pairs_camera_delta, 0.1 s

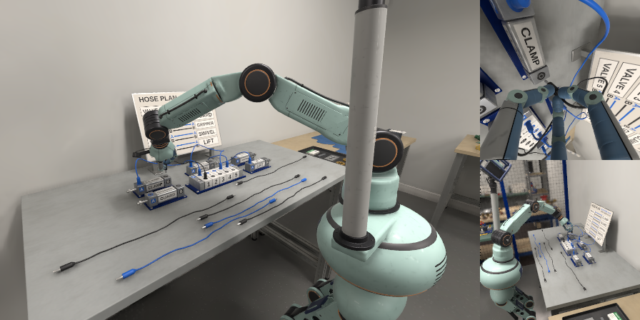R -309 9 963, -16 47 87, 7 -87 49, 7, tips 0 -18 147, 8 1 143, -8 0 143. Base. Camera 1321, 3 -93 -36

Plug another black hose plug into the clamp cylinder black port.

position x=-4 y=+10 z=-3 rotation rx=+2.9 ry=+0.3 rz=-0.5 grip=-7 thumb thumb_x=+0 thumb_y=+0 thumb_z=+0 index index_x=-9 index_y=-2 index_z=-5 middle middle_x=+8 middle_y=-1 middle_z=-4 | base forward=+0 left=+0 turn_left=+0.0
